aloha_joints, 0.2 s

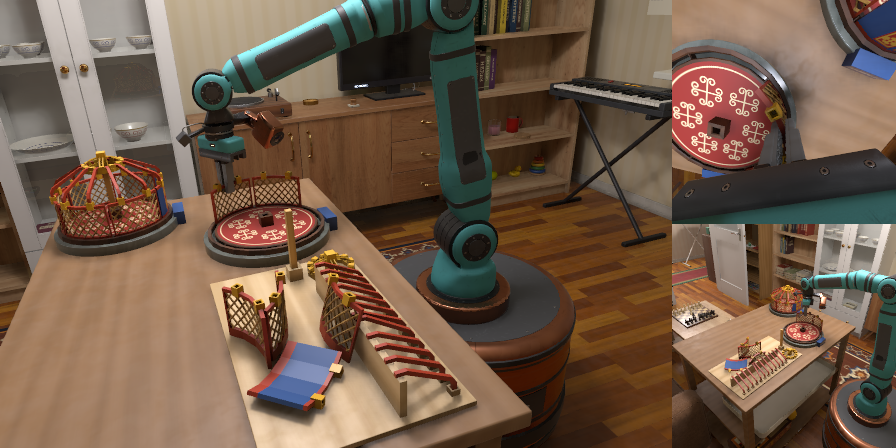R joints 50 3 107 1 70 140, 459 -460 101, 0 0 -100, -18 -98 0, 7. Base. Camera 1317 313 489, -80 -45 -40, -47 88 -6
[0.880, 0.051, 1.869, 0.017, 1.218, 2.439, 0.06, 0.000, 0.000, 0.000]

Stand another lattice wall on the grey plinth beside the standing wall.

[0.878, 0.051, 1.870, 0.016, 1.217, 2.441, 0.23, 0.000, 0.000, 0.000]
